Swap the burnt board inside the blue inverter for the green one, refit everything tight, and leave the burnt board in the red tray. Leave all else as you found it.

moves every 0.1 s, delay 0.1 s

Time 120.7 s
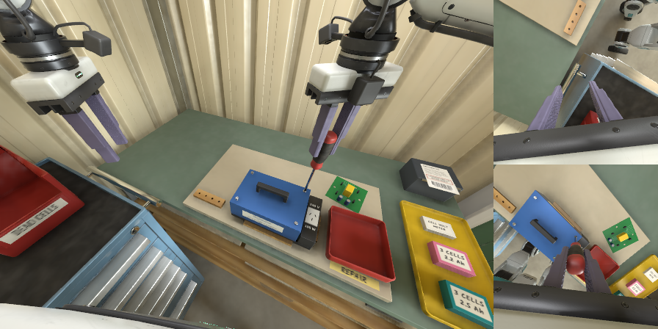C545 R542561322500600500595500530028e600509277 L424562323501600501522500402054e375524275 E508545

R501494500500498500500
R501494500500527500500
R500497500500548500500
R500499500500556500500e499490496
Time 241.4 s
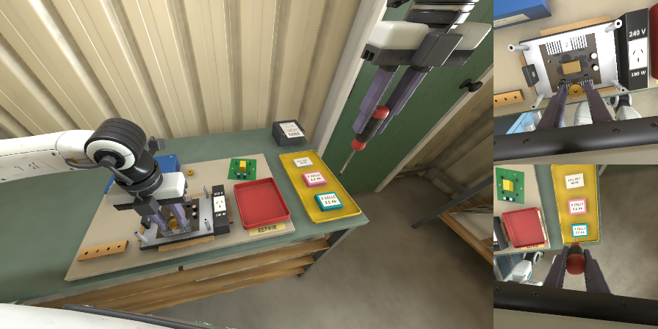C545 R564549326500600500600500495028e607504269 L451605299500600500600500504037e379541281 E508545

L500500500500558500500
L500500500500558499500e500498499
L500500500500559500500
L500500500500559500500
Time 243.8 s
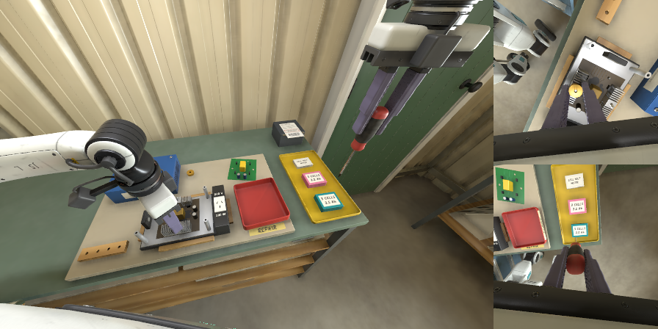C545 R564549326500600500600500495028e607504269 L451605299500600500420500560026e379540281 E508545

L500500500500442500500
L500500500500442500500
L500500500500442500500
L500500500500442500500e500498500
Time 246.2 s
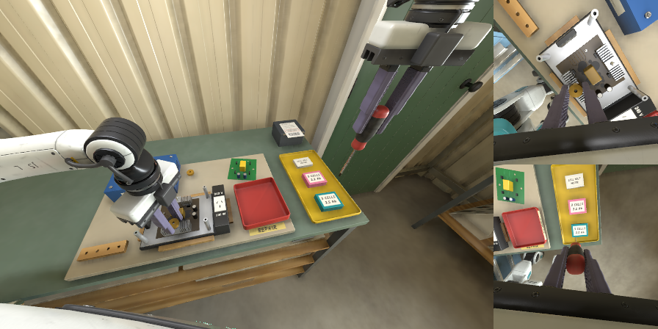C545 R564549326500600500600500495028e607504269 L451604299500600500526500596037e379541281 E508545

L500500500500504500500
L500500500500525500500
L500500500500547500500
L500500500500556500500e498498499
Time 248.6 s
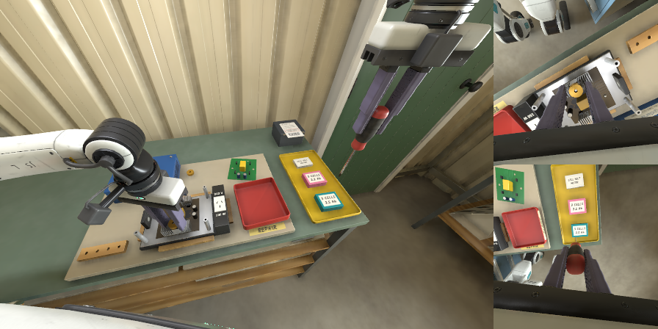C545 R564549326500600500600500495028e607504269 L452604299500600500404500527038e378539281 E508545

L499500499500554501462
L500500500500533501500
L501500500500512500500
hold
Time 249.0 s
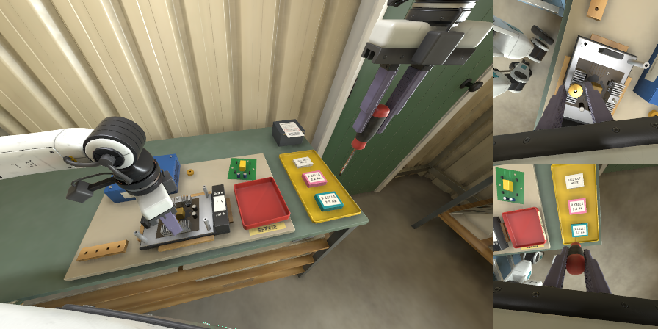C545 R564548326500600500600500495028e607504269 L451604299500600500439500579038e379539281 E508545

hold
hold
L500500500500495500500
L500500500500475500500
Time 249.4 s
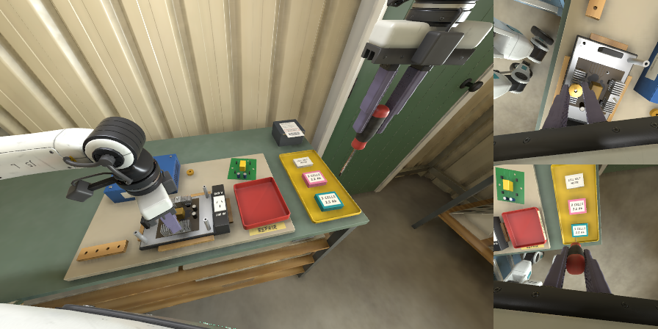C545 R564549326500600500600500495028e607504269 L452604299500600500438500579025e379539281 E508545

L500500500500453500500
L500500500500444500500e500498500
L500500500500442500500
L500500500500442500500
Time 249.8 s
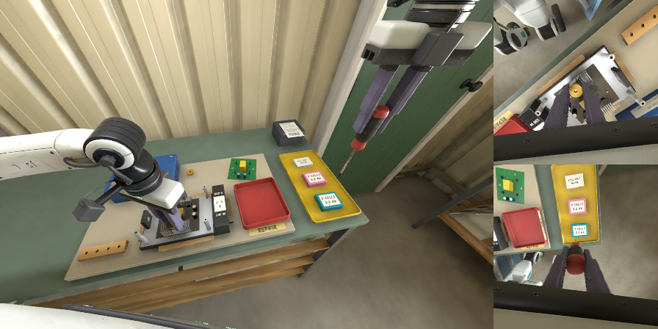C545 R564549326500600500600500495028e607504269 L452604299500600500402500521024e379540281 E508545

L500500500500442500500
L500500500500442500500
L500500500500442500500e500499500
L500500500500441500500
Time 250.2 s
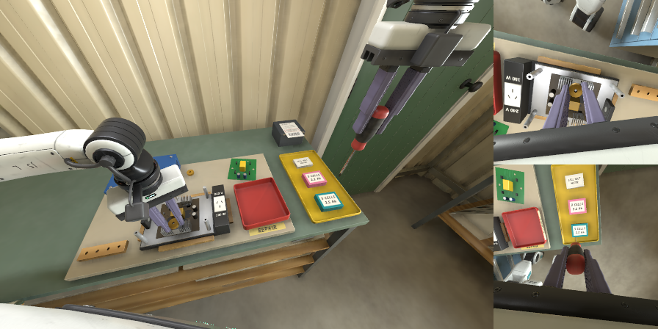C545 R564549326500600500600500495028e607504269 L452605299500600500430500429024e379540281 E508545

L500500500500441500500
L500500500500442500500e499498500
L500500500500442500500
L500500500500441500500
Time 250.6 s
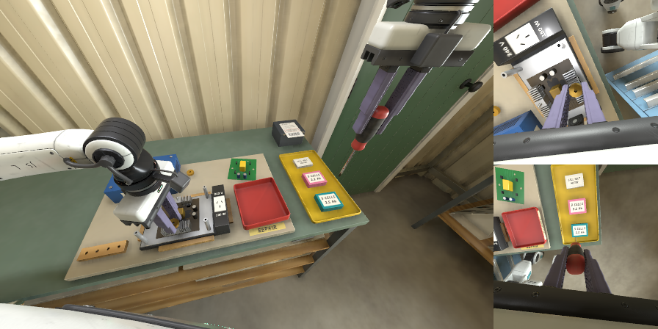C545 R564549326500600500600500495028e607504269 L452604299500600500501500400024e379539281 E508545

L500500500500441500500
L500500500500442500500
L500500500500442500500
L500500500500442500500e500499500
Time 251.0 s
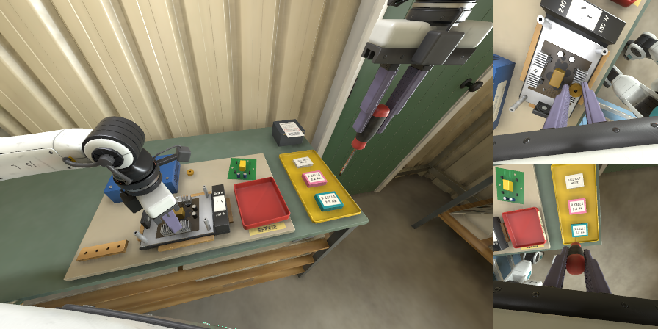C545 R564548326500600500600500495028e607504269 L451604299500600500578500438024e379540281 E508545

L500500500500442500500
L500500500500442500500
L500500500500442500500
L500500500500442500500e499497500
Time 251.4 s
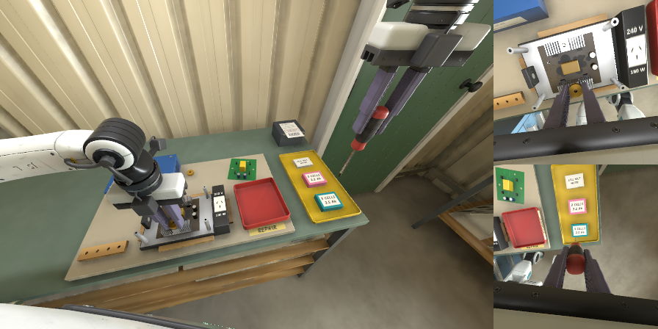C545 R564549326500600500600500495028e607504269 L452604299500600500598500522024e379541281 E508545

L500500500500442500500
L500500500500441500500
L500499500500445500500
L500497500500467500500
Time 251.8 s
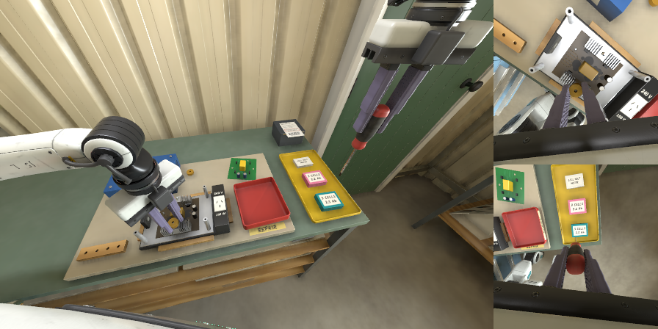C545 R564548326500600500600500495028e607504269 L451604299500600500544500590024e379540281 E508545

L500495500500489500500
L500493500
L500493500
L500496500
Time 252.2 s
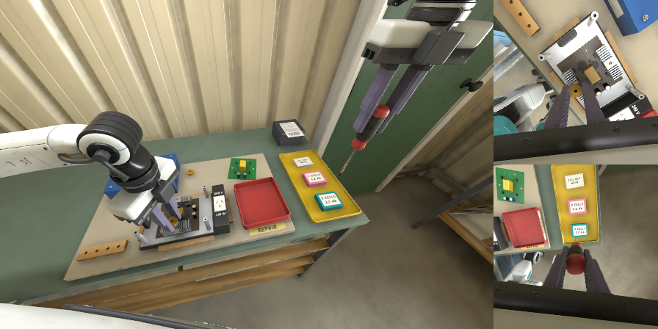C545 R564548326500600500600500495028e607504269 L451601299500600501526500597024e379540281 E508545

hold
hold
L501486503500503500500
L503474508500508500500
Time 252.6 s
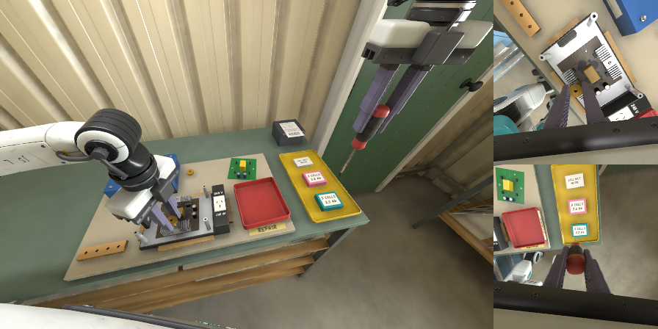C545 R564548326500600500600500495028e607504269 L452600299500600500527500596024e379539281 E508545

L509479521500520500500
L514490535499533500500e519496521
L517497544500542500500e523498523
L519500548501546500500e526499524
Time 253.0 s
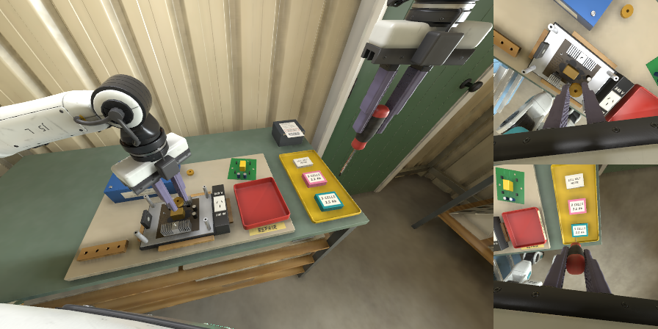C545 R564549326500600500600500495028e607504269 L456593310500600499561501579024e384537287 E508545

L520500549501547500500
L520500549502547500500
L519501549502547499500
L518503546501545499500
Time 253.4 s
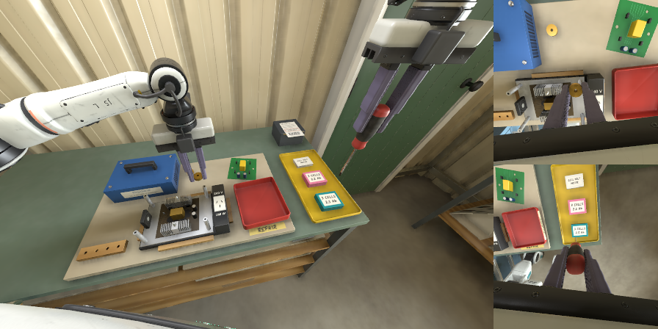C545 R564548326500600500600500495028e607504269 L465592332500600499598501519024e397536298 E508545

L514509536501535499500
L509515524502523500500
L504521513502512500500
L502525505501505500500
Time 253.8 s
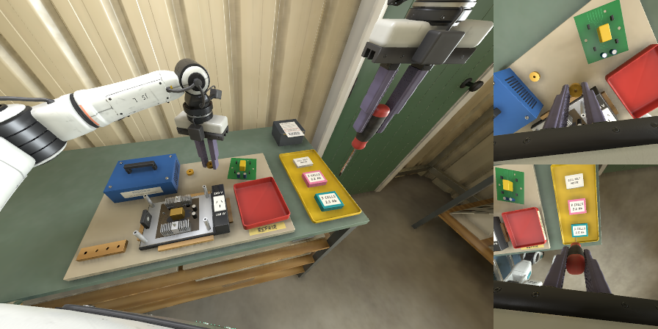C545 R564548326500600500600500495028e607504269 L470597345500600499596500473024e408538304 E508545

L501528502
L500528501
L500528500
L500526499
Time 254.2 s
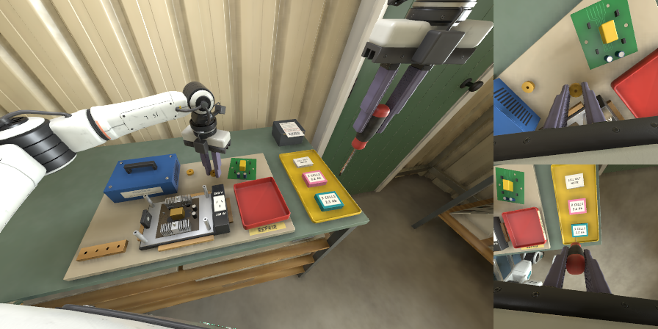C545 R564548326500600500600500495028e607504269 L470609346500600500596500471024e409543304 E508545

L500518500
L500510500
L500506500
L500506500500500500518
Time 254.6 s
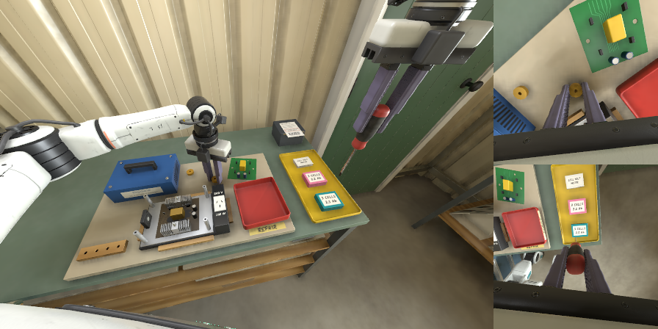C545 R564548326500600500600500495028e607504269 L471617346500600500596500471024e409547304 E508545

hold
hold
hold
hold
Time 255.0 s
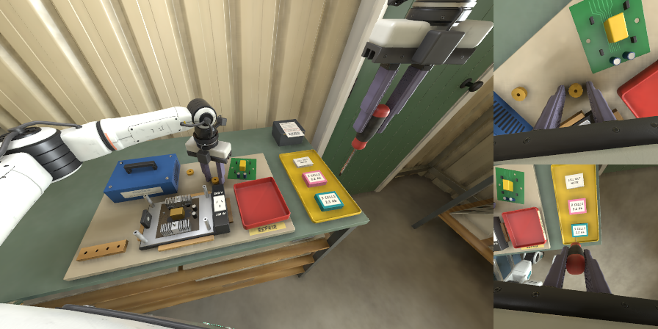C545 R564548326500600500600500495028e607504269 L471617346500600500596500471042e409547304 E508545

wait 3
L500484500
L500469500
L499463500
L499464499
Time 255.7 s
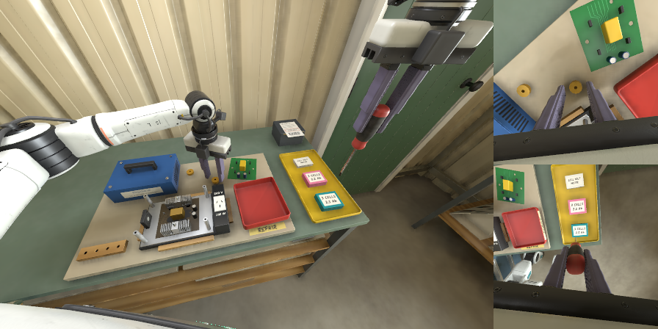C545 R564548326500600500600500495028e607504269 L471609346500600500596500471042e409543304 E508545

L499466497500502500500
L497471492500506500500
L491480478500514500500
L485488465500522500496e474493487
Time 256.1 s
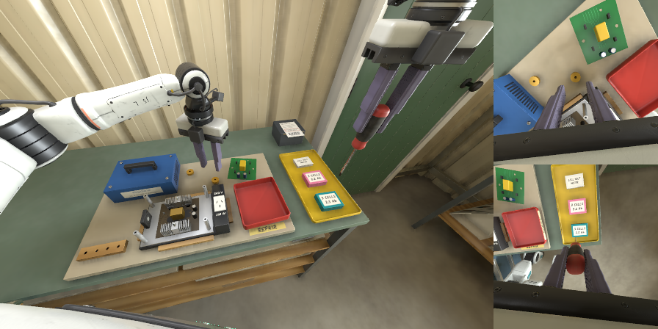C545 R564548326500600500600500495028e607504269 L469595343500600500593500464042e405537303 E508545

L482494456500528500500
L481499452499531500494
L480501450499532500500
L480501450498532500500
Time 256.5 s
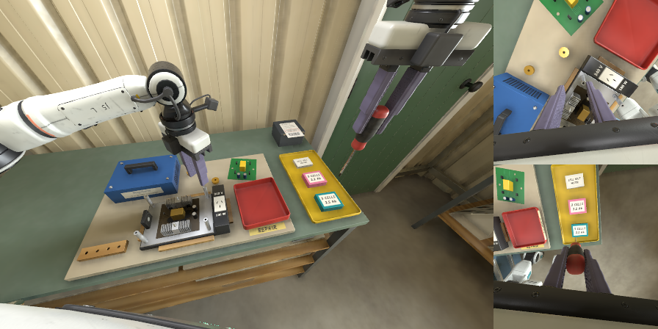C545 R564549326500600500600500495028e607504269 L463593327500600501574501433036e394537296 E508545

L480501450498532501500
L482502453499530501497
L486509464499523500500
L491514476498515500500
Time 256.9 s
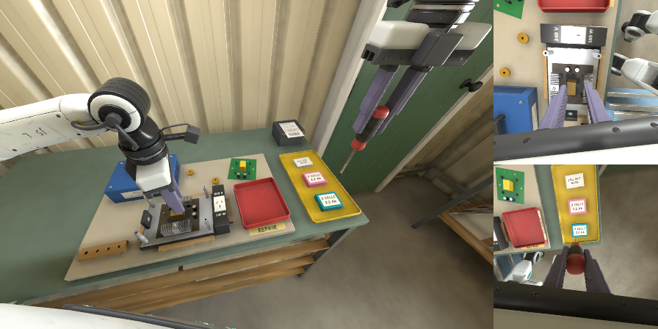C545 R564549326500600500600500495028e607504269 L454593305500600501535501406033e382538286 E508545

L495511488498508500500
hold
hold
hold
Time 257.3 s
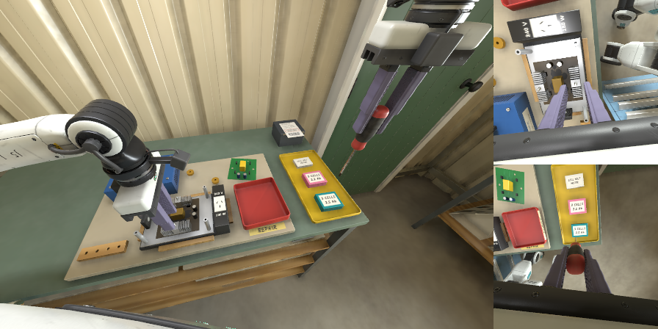C545 R564549326500600500600500495028e607504269 L451597299500600500521500402033e379539281 E508545

L501509500
L501517500
L500519500
L500517500
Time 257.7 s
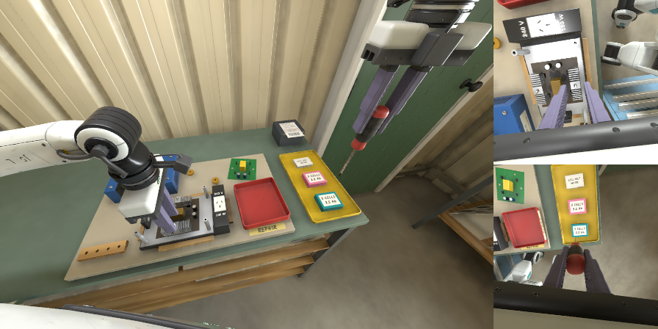C545 R564549326500600500600500495028e607504269 L452602299500600499521499402033e379542281 E508545

L500515500e500502499
L500514500
L500508500
hold
